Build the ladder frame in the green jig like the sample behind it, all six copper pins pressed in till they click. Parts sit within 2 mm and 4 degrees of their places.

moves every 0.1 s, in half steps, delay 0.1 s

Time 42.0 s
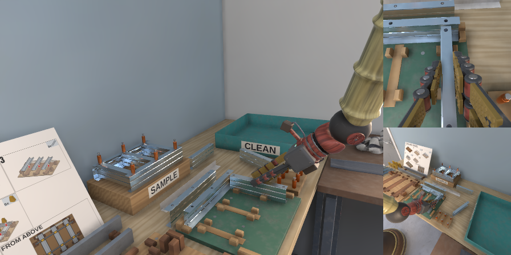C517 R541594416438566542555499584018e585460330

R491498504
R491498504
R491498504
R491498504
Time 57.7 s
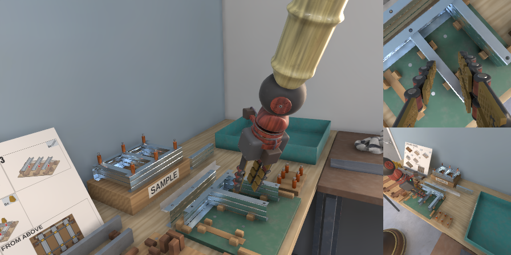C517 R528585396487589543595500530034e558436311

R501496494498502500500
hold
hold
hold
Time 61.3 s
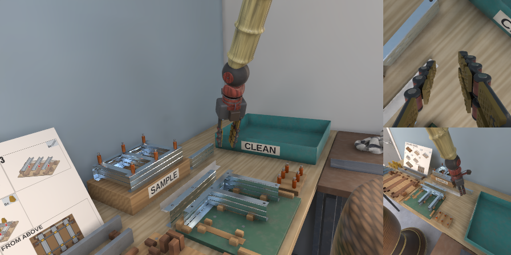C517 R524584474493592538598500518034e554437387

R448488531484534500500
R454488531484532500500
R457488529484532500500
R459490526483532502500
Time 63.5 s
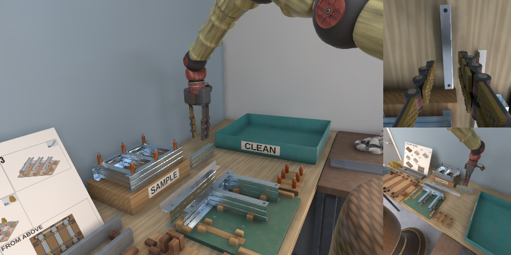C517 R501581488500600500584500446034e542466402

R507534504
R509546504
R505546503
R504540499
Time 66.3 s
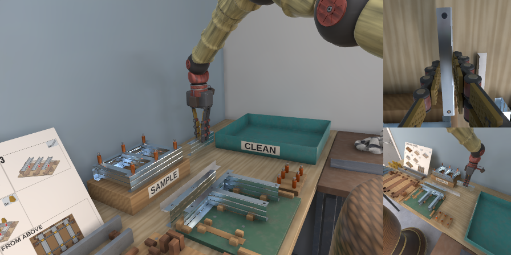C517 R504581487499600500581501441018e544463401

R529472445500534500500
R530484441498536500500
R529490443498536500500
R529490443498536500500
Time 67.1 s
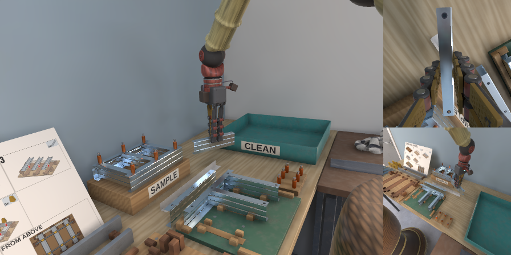C517 R515576465499600501543501410018e549443390

R521490464500522498500
R512492476498514500500
hold
hold
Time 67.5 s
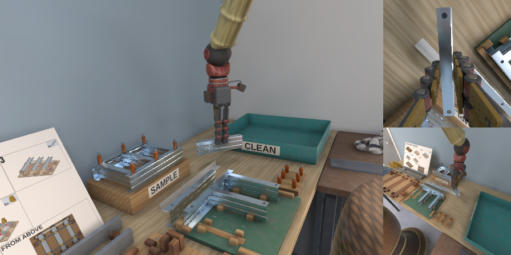C517 R518575458499600500529500404018e551437386

R502496498500500500500
hold
B499504500
B498514500
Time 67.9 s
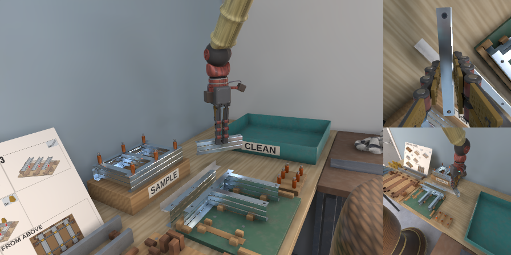C517 R518576458499600500529500404018e551437386

B496528500
B494542500
B492552500
B491557500
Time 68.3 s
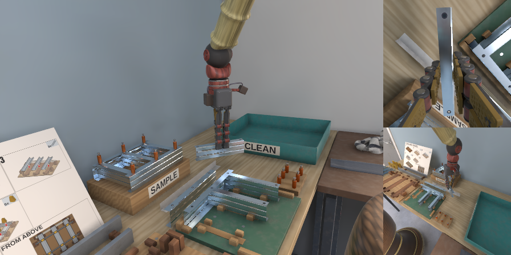C517 R517575441500600500529500404018e550436368

B491557500
B492552500
B493543500
B495531501
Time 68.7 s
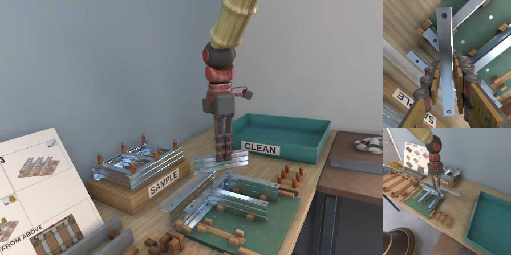C517 R516575420500600501529501404018e549437351

B497516501
hold
hold
hold
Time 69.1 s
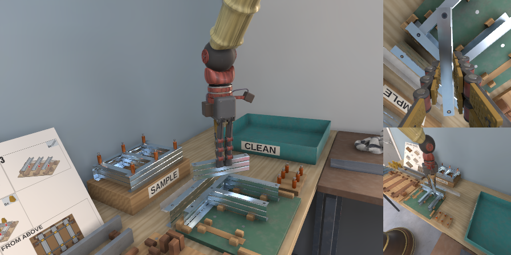C517 R515575415500600500529501404018e548438343

hold
hold
R501494476500508500500
R503496462500516500500
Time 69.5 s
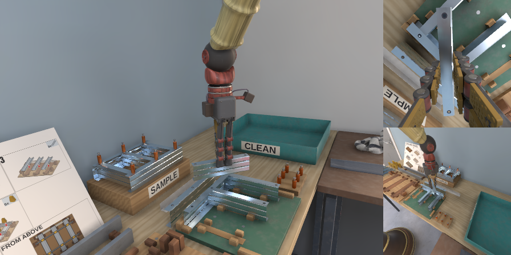C517 R515575415499600500528500404018e549437343

R504496446500524500500
R503494431500530500500
R503494423500534500500
R503496423498534500500
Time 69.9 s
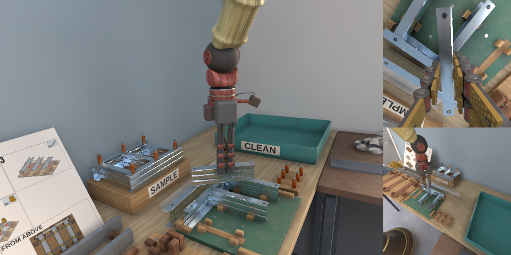C517 R516575402499600501509501400018e549432337

R502496427498534500500
R504500427498534500500
R504502429498534500500
R503504433498534500500
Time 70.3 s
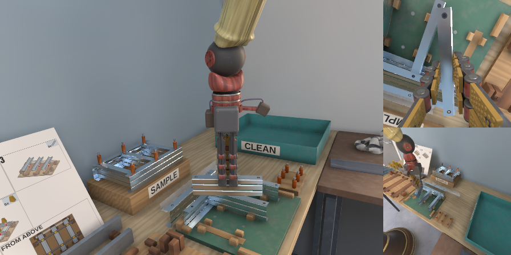C517 R516576385499600501481500402018e548425328

R504510437498534500500
R504518446500534500500
R502530457500532500500
R503538470500530500500
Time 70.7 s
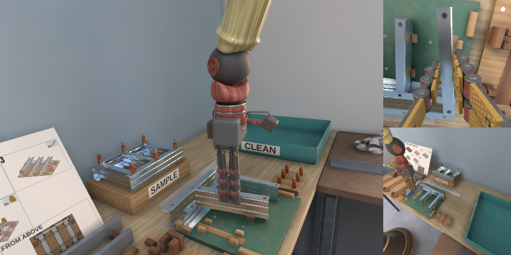C517 R516580375500600501459500409018e547423325

R504538482498524500500
R502530492500516500500
R503514497500508500500
hold
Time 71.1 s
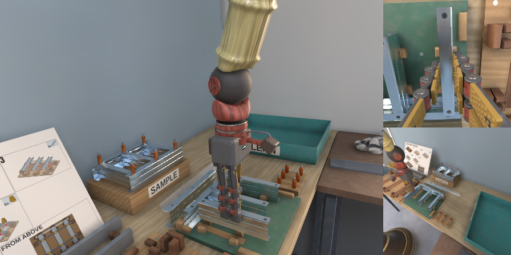C517 R516588372500600500446500416018e544427328

hold
hold
R490508506502500500500
R483520512
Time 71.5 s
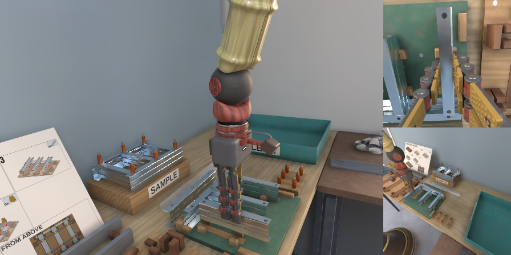C517 R516588372500600500445500416018e543428329

R486524509
R493518505502500500500
R500516500
R502512498
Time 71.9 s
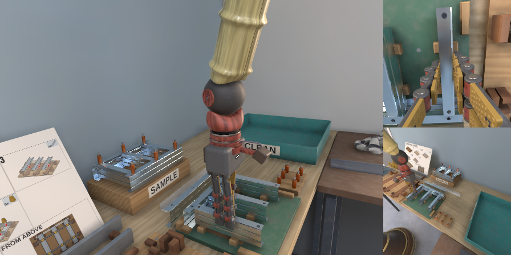C517 R513593374500600501445501416018e541431331

R502506498
hold
hold
hold
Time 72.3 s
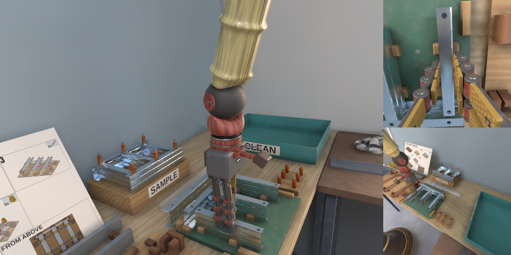C517 R514595374500600501445501416018e540433333

R498498502
R495500503
R493500505
R491500504
R490500506
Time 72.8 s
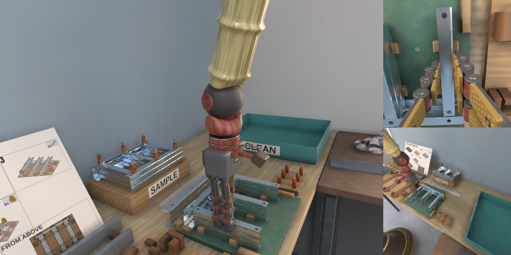C517 R512595375500600501445500416018e540434333

R493500505
R493500505
R490500506
R490500506
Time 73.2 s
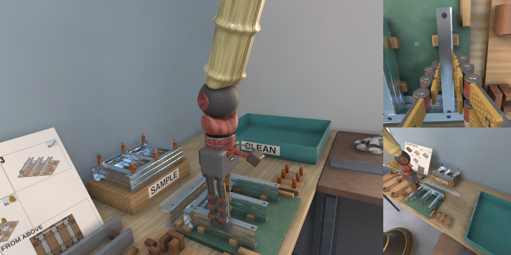C517 R510595376500600501445500416018e538435333

R493500505
hold
hold
R500496498500500500500
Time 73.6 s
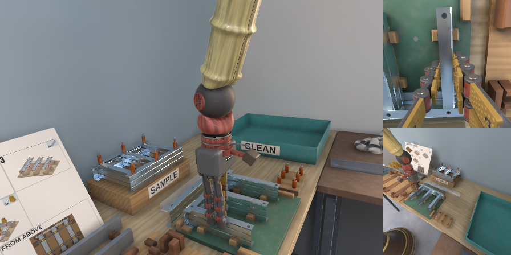C517 R509595377500600501445500416018e538435334

hold
hold
hold
hold
hold
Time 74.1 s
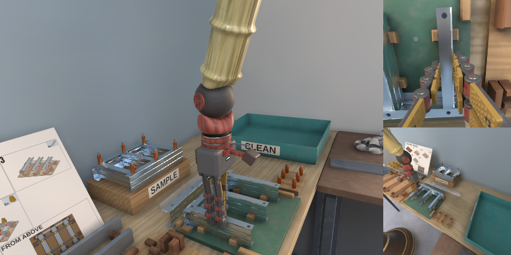C517 R509595377500600500445500416018e538435334

hold
hold
R503496497500500500512
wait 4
R500496498
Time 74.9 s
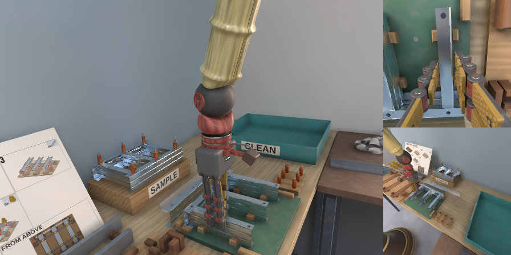C517 R509595377500600500445500416029e538435333

R500496498500500500504
R500482500502498500500
R498458502
R493448505499490496500
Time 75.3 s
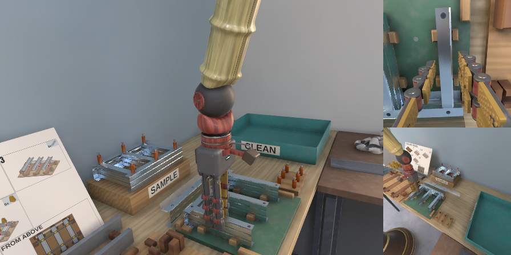C517 R509594377500600501446501416034e538434333

R488460508494476488500
R483478512491468484500
R482490514492466482500
R482494514494466482500
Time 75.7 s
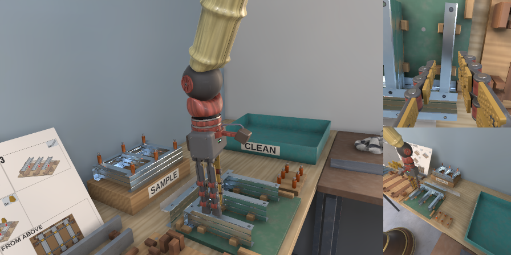C517 R506586379507600498459501409034e537432330

R485494513494466482500
R485492511496466483500
R485492511498466483500
R484492515500466484500
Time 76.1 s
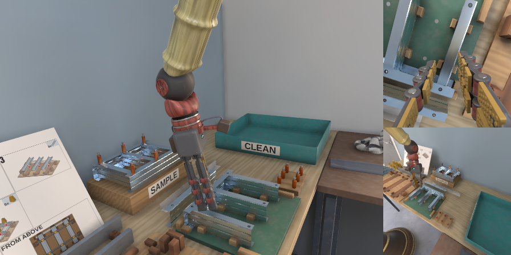C517 R502585383523597497486501401034e529439331

R484492515500466482500
R484492515502466482500
R484494515502466482500
R485492513504466482500
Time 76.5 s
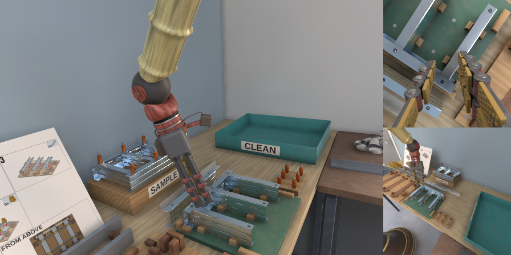C517 R499584386534594504509501400034e524442331

R485492513504466482500
R484492515506466483500
R484492515508466483500
R484494515508466483500
